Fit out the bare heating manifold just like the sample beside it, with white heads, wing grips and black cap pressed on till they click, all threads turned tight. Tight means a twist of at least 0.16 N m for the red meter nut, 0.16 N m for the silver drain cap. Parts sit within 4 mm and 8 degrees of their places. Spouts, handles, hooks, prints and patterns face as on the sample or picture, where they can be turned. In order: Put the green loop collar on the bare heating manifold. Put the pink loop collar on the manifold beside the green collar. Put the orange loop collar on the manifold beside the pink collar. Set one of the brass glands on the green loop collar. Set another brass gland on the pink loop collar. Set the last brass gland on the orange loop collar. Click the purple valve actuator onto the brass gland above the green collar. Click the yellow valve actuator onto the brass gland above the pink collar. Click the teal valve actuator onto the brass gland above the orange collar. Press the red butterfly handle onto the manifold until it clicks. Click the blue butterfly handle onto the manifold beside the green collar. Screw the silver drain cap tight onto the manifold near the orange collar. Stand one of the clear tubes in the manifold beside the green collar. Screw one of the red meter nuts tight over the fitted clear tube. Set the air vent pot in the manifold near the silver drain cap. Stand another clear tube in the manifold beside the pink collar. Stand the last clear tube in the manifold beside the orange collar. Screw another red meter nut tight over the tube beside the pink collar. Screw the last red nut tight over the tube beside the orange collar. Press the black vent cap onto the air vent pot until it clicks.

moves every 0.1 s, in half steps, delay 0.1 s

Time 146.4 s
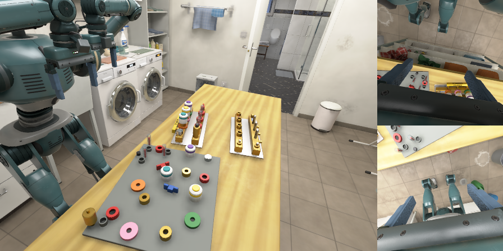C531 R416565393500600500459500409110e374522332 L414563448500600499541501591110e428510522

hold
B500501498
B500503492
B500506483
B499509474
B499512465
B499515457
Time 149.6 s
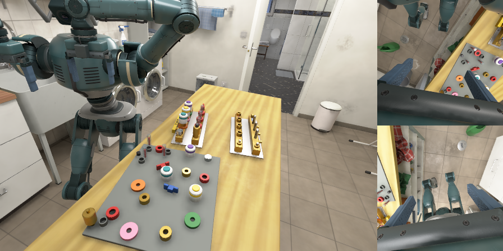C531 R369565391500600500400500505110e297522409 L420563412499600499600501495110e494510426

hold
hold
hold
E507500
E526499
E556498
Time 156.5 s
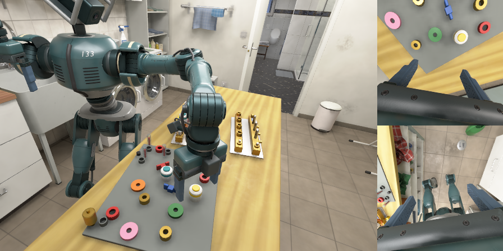C531 R369565391500600500400500506110e297522409 L506599334500600499584500554090e500543409

L498494501
L496492501
L489506505
L482528511500500500467
L474554518
L465572522
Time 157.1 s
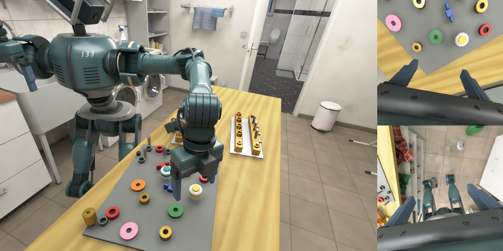C531 R369565391500600500400500506110e297522409 L504600335500600500584500554086e501543410

L461582524
L464582521
L473572516e504516501
L482560511
L491540505
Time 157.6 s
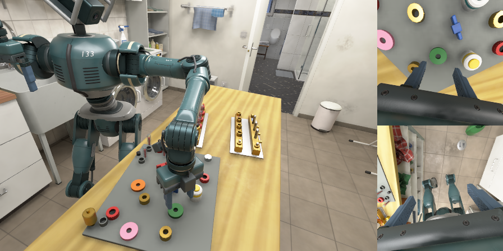C531 R369565391500600500400500506110e297522409 L495620341500600500584500554057e505549413

L499526502
hold
L500502500
hold
hold
L496504499
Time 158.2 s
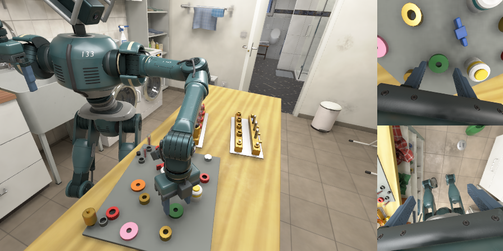C531 R369565391500600500400500506110e297522409 L494626341500600499584500554057e505551412

L494510500
L494518500
L496524501
L500520500
L500514500
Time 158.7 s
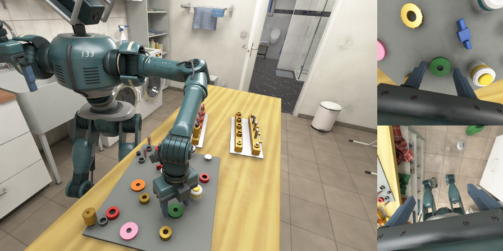C531 R369565391500600500400500506110e297522409 L493629341500600500584500554057e504552412

hold
L500502500
hold
L500500500502500499460
L500500500502500499460
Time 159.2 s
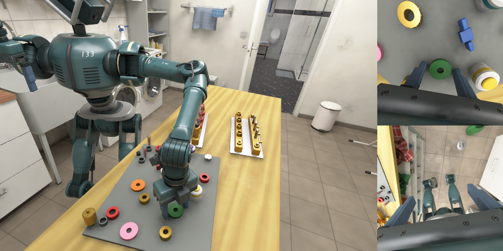C531 R369565391500600500400500506110e297522409 L493631341500600500584500554057e504553411

L500500500500500500460
L500500500498500501460
L500500500500500500490
L500500500500500500490
L500500500500500500490
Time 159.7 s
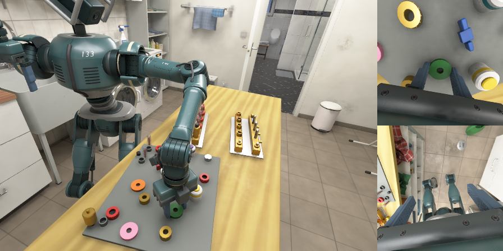C531 R369565391500600500400500506110e297522409 L493631341500600500584500554044e504553411

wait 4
L500488500
L500472500
L500450500
L503436503
L514436513500494500500
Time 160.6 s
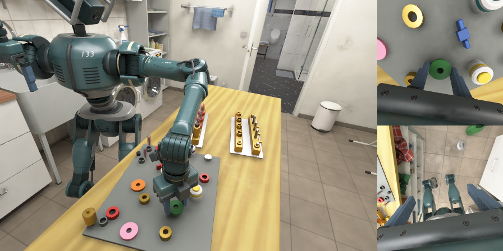C531 R369565391500600500400500506110e297522409 L493626341500600500584500554044e505551412

L529446527500488500500
L547458549501484502500
L562462564501482502500
L571470574502482499500
L574474577502482499500
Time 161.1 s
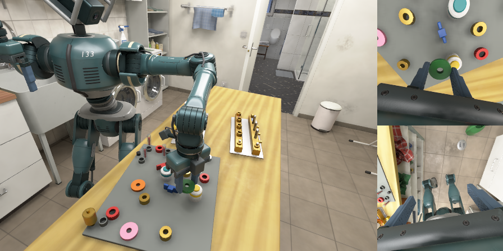C531 R369565391500600500400500506110e297522409 L502612350499600499578501563044e513548424

L576480578500482500500
L576482578500482500500
L576486578502484499500
L576488578502484499500
L577490580502482499500
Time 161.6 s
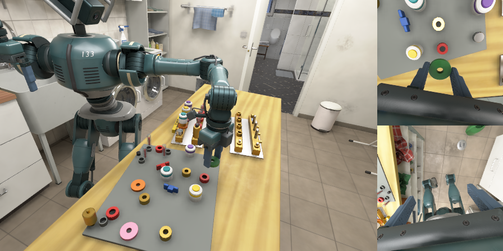C531 R369565391500600500400500506110e297522409 L522607371500600499567501574044e521556446

L577490580500482500500
L576492578500482500500
L577494580500482500500
L576494578502484499500
L576496578502484499500
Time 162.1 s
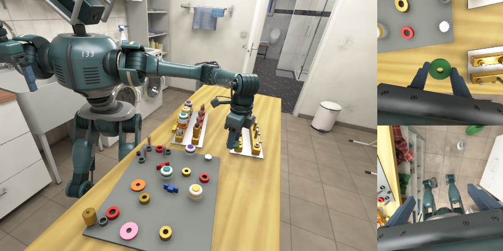C531 R369565391500600500400500506110e297522409 L542604392499600499554501584044e523566462

L574498579501482498500
L574500579499482498500e496504538
L577502580500484500500e498486536
L576504578500484500500e500476529
L573506573502482499500
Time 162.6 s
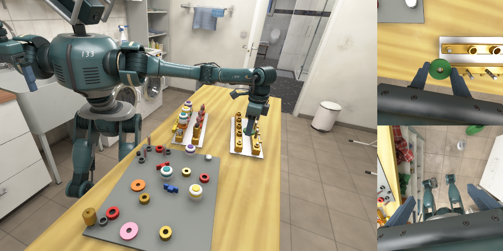C531 R369565391500600500400500506110e297522409 L562604413499600499540501591044e522568473

L565508567501482498500
L553512554499482498500
L536514538499484498500
L520518519500488500500
L506518507
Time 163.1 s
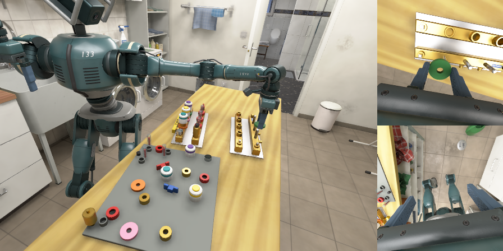C531 R369565391500600500400500506110e297522409 L577606428500600499525501597044e522566476

L500512500
hold
L499500498
hold
hold
L499504502
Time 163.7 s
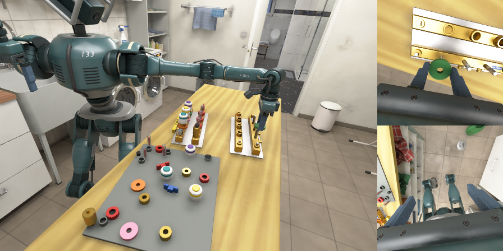C531 R369565391500600500400500506110e297522409 L578609429500600499523501597044e522566476

L497508503
L495512505
L495512505
L497512503
L500514500
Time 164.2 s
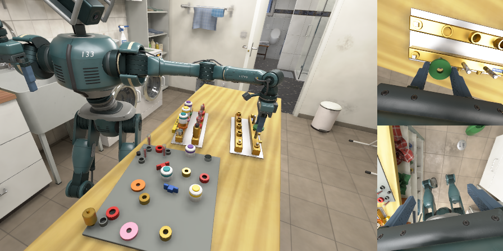C531 R369565391500600500400500506110e297522409 L577611430500600499523501597044e521567478

L500518500e498510501
L500520500
L500528500
L500534500
L500534500
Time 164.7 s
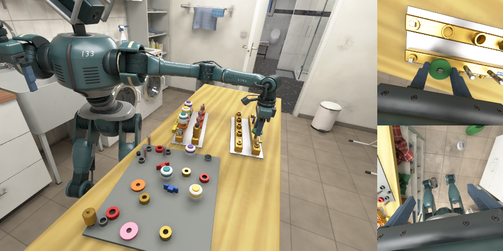C531 R369565391500600500400500506110e297522409 L577617430500600499523501597044e521569479

L500532500
L500524500
L502516499
hold
L500502500
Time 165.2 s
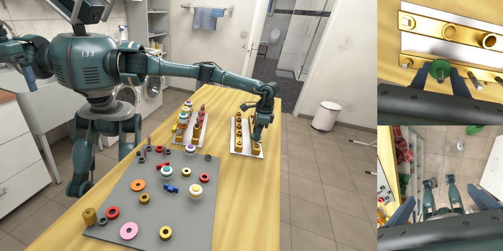C531 R369565391500600500400500506110e297522409 L577624430499600499523501597044e521569479

hold
hold
L500500500501500498513
hold
L500500500500500500500
hold
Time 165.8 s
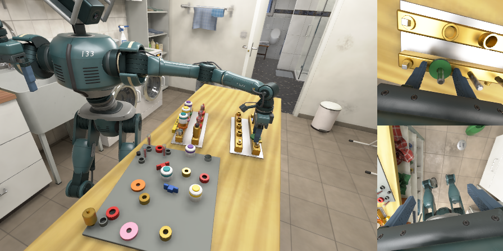C531 R369565391500600500400500506110e297522409 L577624430501600499523501597057e521569479

hold
hold
L500488500
L500472500
L500452500e501498498
L498442499e501500496
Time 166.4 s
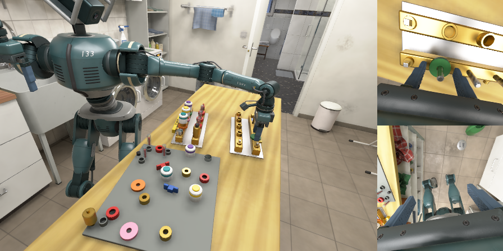C531 R369565391500600500400500506110e297522409 L577621430500600499523501597057e521569479

L492446492500498500500
L482458482500496500500
L463472465500496500500
L441480444500496500500
L427488433501494502500
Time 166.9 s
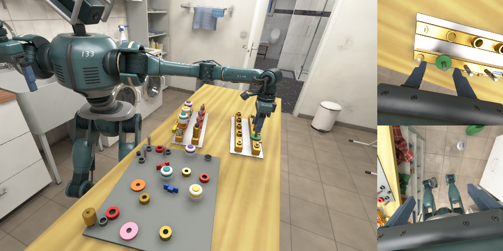C531 R369565391500600500400500506110e297522409 L573609426500600499521501598057e521568478

L421494427501494502500
L418498423500494500500e504500478
L418498423500496500500e506498469
L420500425498496501500e507492465
L421502425498494501500e506486463
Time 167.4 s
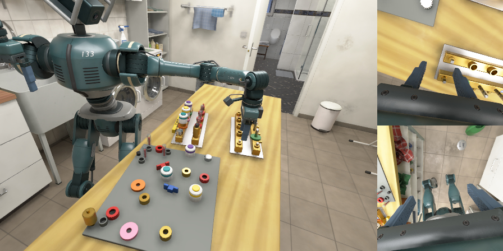C531 R369565391500600500400500506110e297522409 L553607407500600500517500599057e522567474

L419506425e506484455
L419504425501496502500e505482445
L418506423501494502500
L419506425500494500500
L419508425498496501500
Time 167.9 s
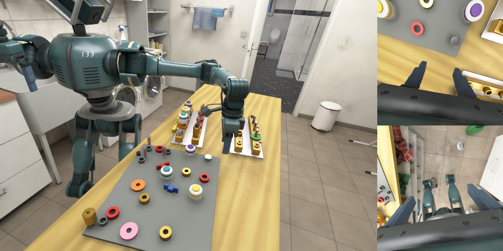C531 R369565391500600500400500506110e297522409 L532608388500600500512500599057e523563461

L421508427498496501500
L421510425498494501500
L419510425500494500500
L421510425500494500500
L421510425
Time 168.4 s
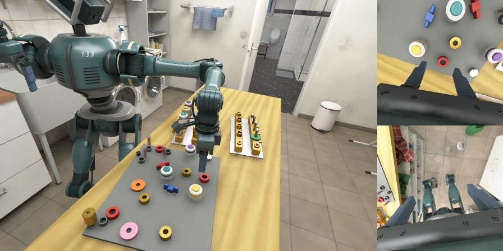C531 R369565391500600500400500506110e297522409 L510610368500600500507500600057e521557442

L420512425498496501500e464478417
L419514425498494501500e458480416
L420512425498494501500
L419516427498496501500
L421518427498496501500
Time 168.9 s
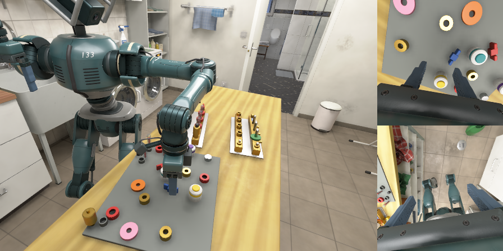C531 R369565391500600500400500506110e297522409 L489613348500600500502500600057e511553420

L421520427500496500500
L424524428500494500500
L430526435498494501500
L444528449498496501500
L461528463498496499500
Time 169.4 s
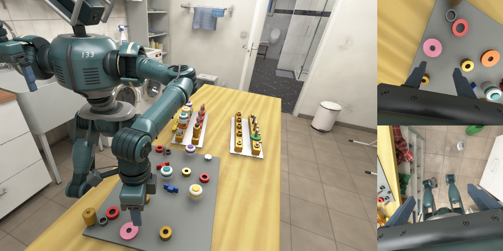C531 R369565391500600500400500506110e297522409 L469619330499600500497500600057e493555400

L480526481
L494522493
L500514500
L500506500
hold
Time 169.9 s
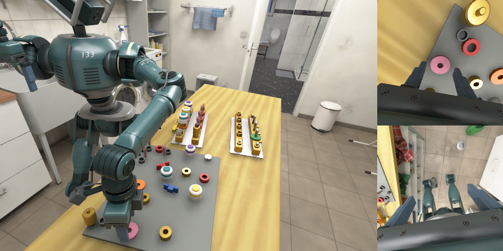C531 R369565391500600500400500506110e297522409 L464625325500600499496501600057e486558395

hold
L502504501
L502510501
L502520501
L500524500
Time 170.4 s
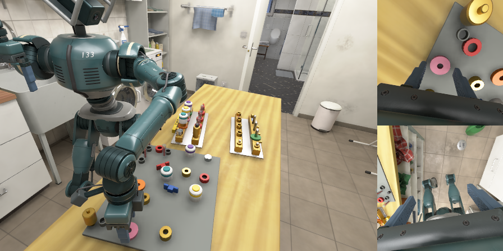C531 R369565391500600500400500506110e297522409 L464627325500600499496501600057e486559396

L500520500
L500514500
hold
hold
L499500498500498500460
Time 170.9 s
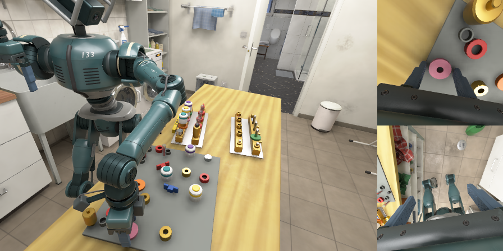C531 R369565391500600500400500506110e297522409 L464631325500600499496501600057e486561395

L500500500500498500460
L500500500500500500460
L500498500500500500460
L500498500500500500490
L500500500500500500490
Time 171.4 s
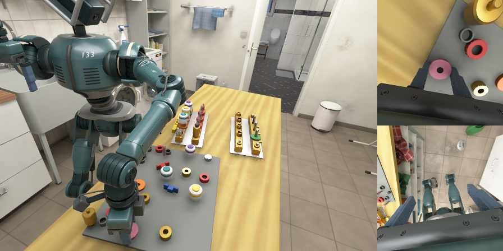C531 R369565391500600500400500506110e297522409 L464631325500600499495501600044e486561395

L500500500500500500490
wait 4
L500488500
L500472500
L502458501
L507454509
L524458526501496502500
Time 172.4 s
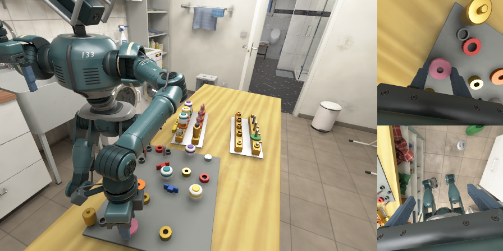C531 R369565391500600500400500506110e297522409 L464624325500600499495501600044e487558396

L546466545501492502500
L564472565500492500500
L573476575502492499500e575478572
L577478582502492499500e572486577
L577480582502492499500
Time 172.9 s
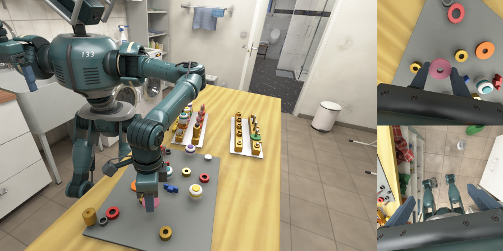C531 R369565391500600500400500506110e297522409 L479616340500600499489501599044e502553408

L579486581502492499500
L579486581501492502500
L579486581501494502500
L580486583502494499500
L580488583502492499500
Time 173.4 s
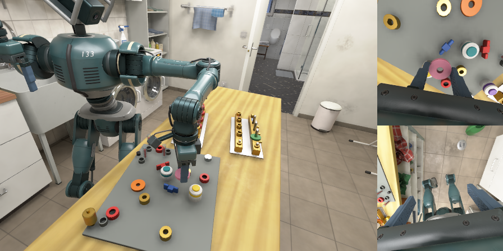C531 R369565391500600500400500506110e297522409 L499612362499600498482501598044e517555432

L577488582502492499500
L577490582502492499500
L579490581500492500500
L579492581500492500500
L579492581502494499500
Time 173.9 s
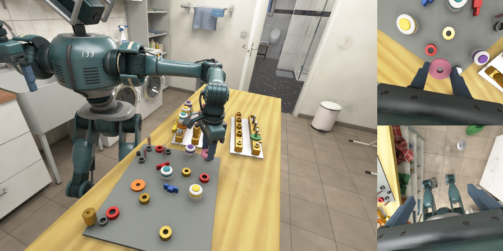C531 R369565391500600500400500506110e297522409 L520609383499600499475501597044e523561456

L580492583502494499500e495530570
L580492583500492500500e492532567
L578494584500492500500e490528559
L577494582502492499500e489516555
L579496581502492499500e489498551
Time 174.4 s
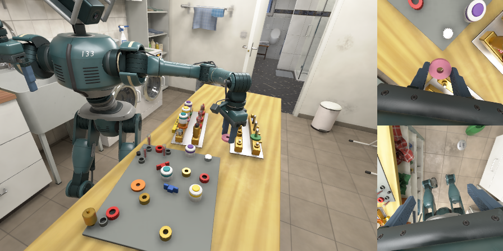C531 R369565391500600500400500506110e297522409 L541607405499600499469501595044e522568475

L580496583502492499500e490484546
L580496583500492500500e489484543
L579496581499492498500e489484536
L579498581499492498500e493482527
L579498581502492499500
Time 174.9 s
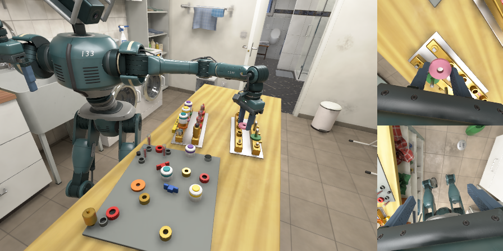C531 R369565391500600500400500506110e297522409 L562606427500600499462501593044e519566486

L575502581502492499500
L568504570499494498500
L556508557499494498500
L539510541502494499500
L521514521502494499500
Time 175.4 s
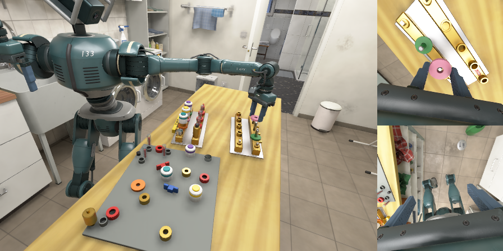C531 R369565391500600500400500506110e297522409 L579607445500600499456501590044e518563488

L508518508
hold
L500504500
L499500498
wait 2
L499504498
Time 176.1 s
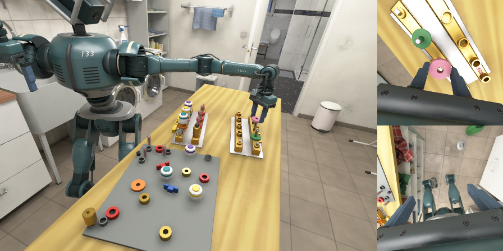C531 R369565391500600500400500506110e297522409 L581610447500600499454501589044e519563488

L501508496
L501512496
L500514500e498514501
L501516502e497510503
L501520502e497510503
